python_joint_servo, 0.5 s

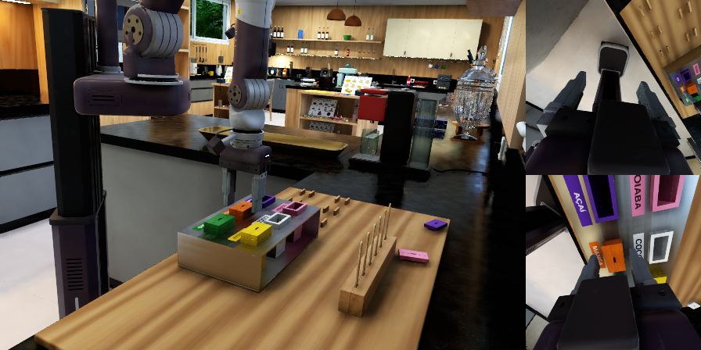R joints 46 27 44 110 13 0 -110, 243 -381 114, -1 1 -100, 77 -64 -1, 56. L joints -27 7 17 114 0 42 28, 348 38 337, 0 0 -100, 0 -100 0, 94. Torso joints 946. Base. Camera 93 -1193 404, 22 94 -27, 98 -21 6
right.servo_j([0.807, 0.473, 0.766, 1.913, 0.233, -0.003, -1.913])
right.gripper.move(0.056)
left.servo_j([-0.479, 0.124, 0.292, 1.985, -0.002, 0.740, 0.481])
left.gripper.move(0.094)
torso.move(0.946)
base.move(0.000, 0.000, 0.000)

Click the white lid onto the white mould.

right.servo_j([0.807, 0.524, 0.518, 2.109, 0.211, -0.002, -1.892])
